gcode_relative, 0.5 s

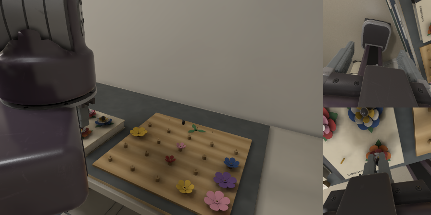R 391 -234 95, -1 0 -100, -87 -49 0, 11. L 349 29 276, 0 0 -100, 0 -100 0, 94. Base. Camera -285 -218 469, 82 -36 -44, -39 -92 4

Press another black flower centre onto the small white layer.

T1 G91 G1 X-0.4 Y-0.5 Z-10.6 A0.0 B0.0 C0.0 S0.1
